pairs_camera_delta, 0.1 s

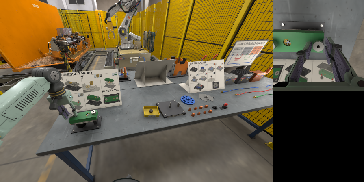R -386 135 534, 0 82 57, -97 13 -19, 35. Base. Camera 534, 0 -82 -57

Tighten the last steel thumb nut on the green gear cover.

rotation rx=+0.0 ry=-10.3 rz=-7.1
